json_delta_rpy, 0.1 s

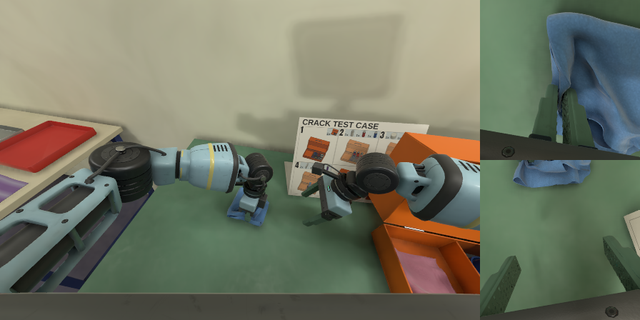R 402 -207 100, 11 42 -90, 97 -23 1, 90. L 414 -30 17, -19 9 -98, 90 -38 -21, 8. Base. Head 0 44. Camera 147 0 550, 72 0 -69, 0 -100 0

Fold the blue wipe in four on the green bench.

{"left": {"position": {"x": 1.2, "y": -0.4, "z": -0.1}}}
